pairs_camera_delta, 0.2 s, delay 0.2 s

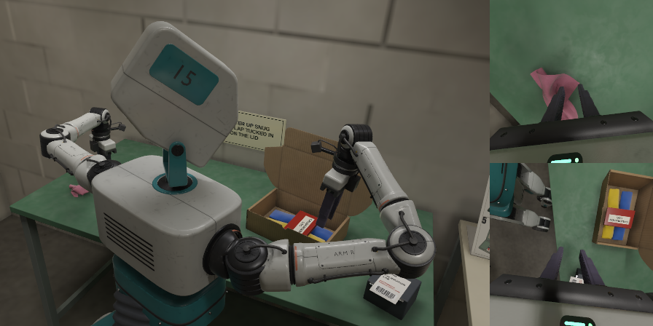R 220 151 1102, -18 83 53, 58 -35 74, 40. L -567 48 1652, -5 88 47, 70 37 -61, 33. Camera 901, 5 -88 -47

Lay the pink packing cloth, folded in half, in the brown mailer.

L: position x=+0 y=+7 z=+3 grip=-3
